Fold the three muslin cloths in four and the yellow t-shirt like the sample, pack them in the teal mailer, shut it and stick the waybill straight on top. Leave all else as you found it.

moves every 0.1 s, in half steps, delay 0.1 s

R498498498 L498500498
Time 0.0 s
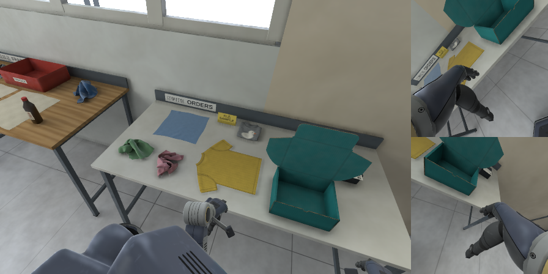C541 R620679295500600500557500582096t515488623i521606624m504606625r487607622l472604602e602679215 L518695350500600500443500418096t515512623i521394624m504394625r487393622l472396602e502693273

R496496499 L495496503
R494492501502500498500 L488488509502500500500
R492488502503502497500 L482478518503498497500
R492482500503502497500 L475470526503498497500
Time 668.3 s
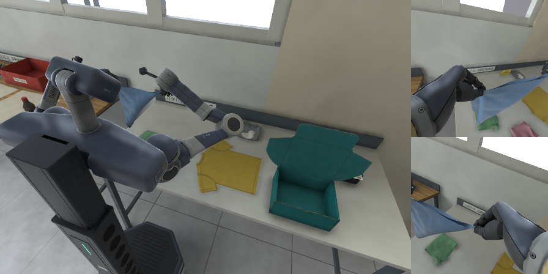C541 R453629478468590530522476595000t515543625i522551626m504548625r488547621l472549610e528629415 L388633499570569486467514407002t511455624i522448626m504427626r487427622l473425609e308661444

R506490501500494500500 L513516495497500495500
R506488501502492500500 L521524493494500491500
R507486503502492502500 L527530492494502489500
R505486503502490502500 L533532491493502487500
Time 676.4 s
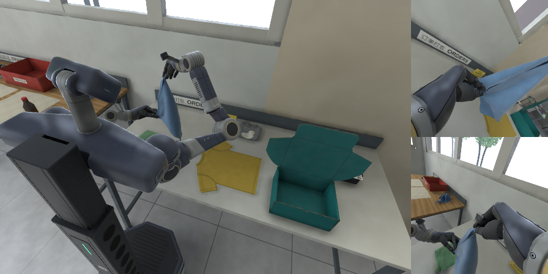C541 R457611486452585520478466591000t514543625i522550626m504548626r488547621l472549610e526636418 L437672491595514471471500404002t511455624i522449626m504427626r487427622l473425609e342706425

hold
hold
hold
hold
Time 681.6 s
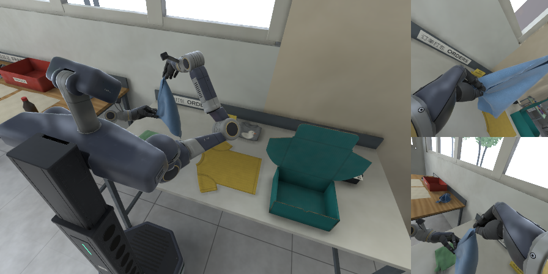C541 R457611486452585520478466591000t514543625i522550626m504548626r488547621l472549610e526636418 L437672491595514471471500404002t511455624i522449626m504427626r487427622l473425609e342706425

hold
Lt505494498i499505498m500506500r500505500l499505501
Lt505516499i499487499m500511500r500510500l499509500
Lt506518499i498486499l500510500
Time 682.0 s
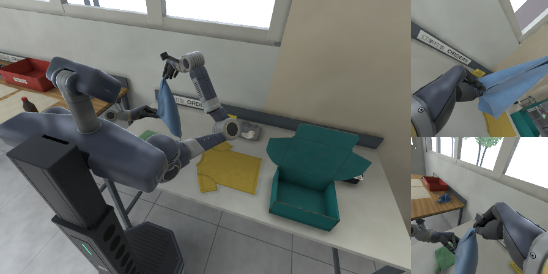C541 R457611486452585520478466591000t514543625i522550626m504548626r488547621l472549610e526636418 L437672491595514471471500404001t511455624i522449626m504430626r487429622l472427609e342706425

Lt507520498i497481499
Lt502507500i499494500
Lt499499501i500501501
Lt498495502i501506501
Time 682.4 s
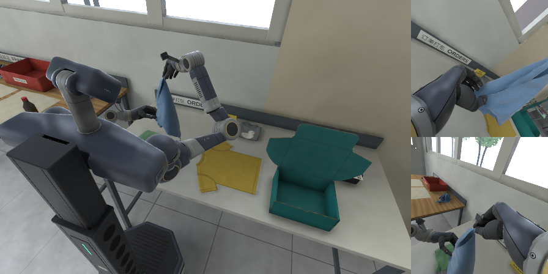C541 R457611486452585520478466591000t514543625i522550626m504548626r488547621l472549610e526636418 L437672491595514471471500404023t517473623i520432625m504438626r487437622l472435609e342706425

Lt498496501i501504500
hold
L500500498
L500502498
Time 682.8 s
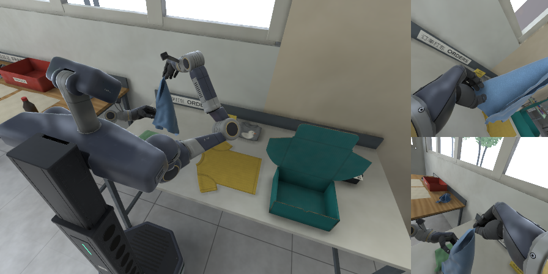C541 R457611486452585520478466591000t514543625i522550626m504548626r488547621l472549610e526636418 L437672491595514471471500404015t515469625i521438625m504438626r487437622l472436609e342706425

L502506498
L502508498
L502510498
L501510496
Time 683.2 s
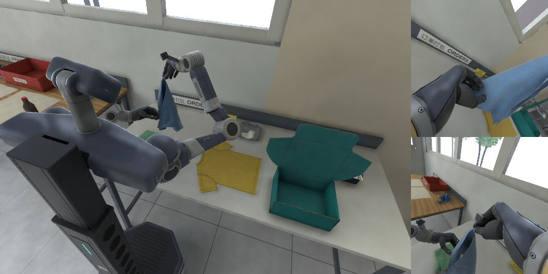C541 R457611486452585520478466591000t514543625i522550626m504548626r488547621l472549610e526636418 L438674491595514471471500404015t515468625i521438625m504438626r487437622l472436609e343706424

L501510496
L502510498
L502510498
L502510498
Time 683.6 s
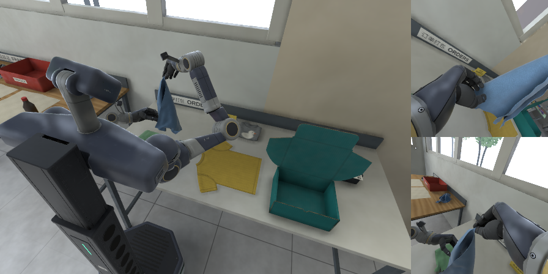C541 R457611486452585520478466591000t514543625i522550626m504548626r488547621l472549610e526636418 L438676491595514471470500404015t515468625i521438625m504438626r487437622l472436609e344707423

L502508498
L502506498
hold
hold
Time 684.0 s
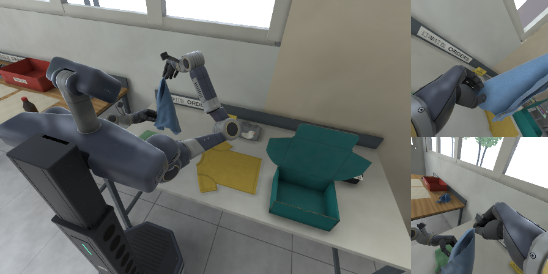C541 R457611486452585520478466591000t514543625i522550626m504548626r488547621l472549610e526636418 L439678491595514471471500404015t515468625i521438625m504438626r487437622l472436609e345708421

hold
hold
hold
hold
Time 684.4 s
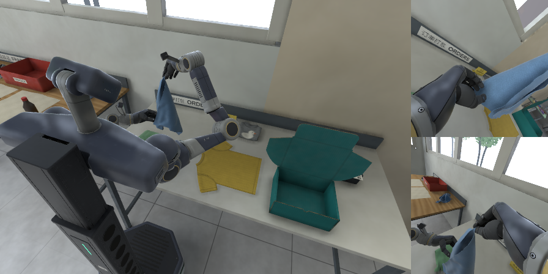C541 R457611486452585520478466591000t514543625i522550626m504548626r488547621l472549610e526636418 L439678491595514471471500404015t515468625i521438625m504438626r487437622l472436609e345708421

hold
hold
hold
hold
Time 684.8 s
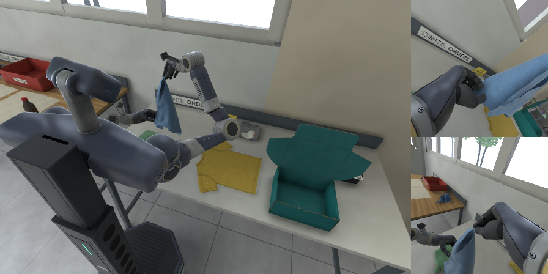C541 R457611486452585520478466591000t514543625i522550626m504548626r488547621l472549610e526636418 L439678491595514471471500404015t515468625i521438625m504438626r487437622l472436609e345708421

hold
hold
hold
hold
hold
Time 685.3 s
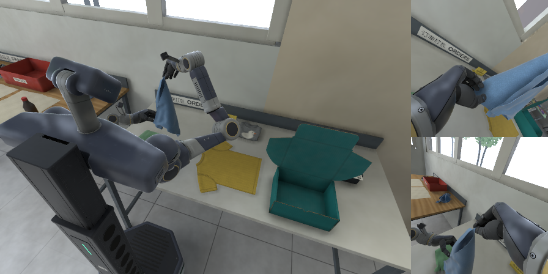C541 R457611486452585520478466591000t514543625i522550626m504548626r488547621l472549610e526636418 L439678491595514471471500404015t515468625i521438625m504438626r487437622l472436609e345708421

hold
hold
hold
hold
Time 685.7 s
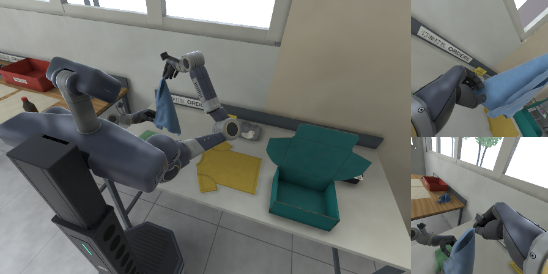C541 R457611486452585520478466591000t514543625i522550626m504548626r488547621l472549610e526636418 L439678491595514471471500404015t515468625i521438625m504438626r487437622l472436609e345708421

hold
hold
hold
hold
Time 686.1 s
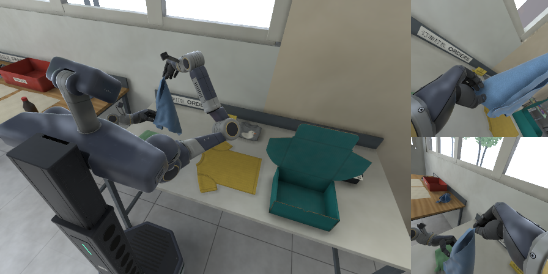C541 R457611486452585520478466591000t514543625i522550626m504548626r488547621l472549610e526636418 L439678491595514471471500404015t515468625i521438625m504438626r487437622l472436609e345708421

hold
hold
hold
hold
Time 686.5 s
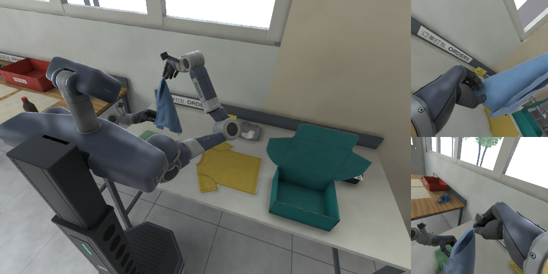C541 R457611486452585520478466591000t514543625i522550626m504548626r488547621l472549610e526636418 L439678491595514471471500404015t515468625i521438625m504438626r487437622l472436609e345708421

hold
hold
hold
hold
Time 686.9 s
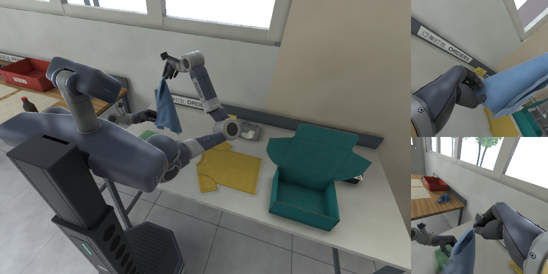C541 R457611486452585520478466591000t514543625i522550626m504548626r488547621l472549610e526636418 L439678491595514471471500404015t515468625i521438625m504438626r487437622l472436609e345708421

hold
hold
hold
hold
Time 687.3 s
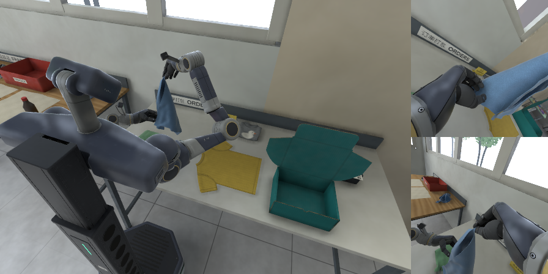C541 R457611486452585520478466591000t514543625i522550626m504548626r488547621l472549610e526636418 L439678491595514471471500404015t515468625i521438625m504438626r487437622l472436609e345708421

hold
hold
hold
hold
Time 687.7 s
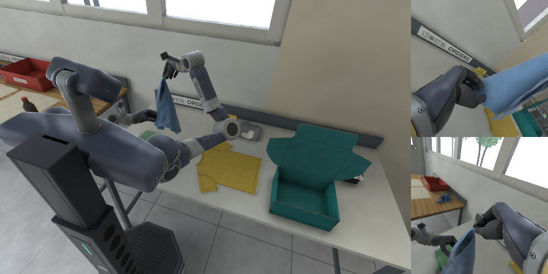C541 R457611486452585520478466591000t514543625i522550626m504548626r488547621l472549610e526636418 L439678491595514471471500404015t515468625i521438625m504438626r487437622l472436609e345708421

hold
hold
hold
hold
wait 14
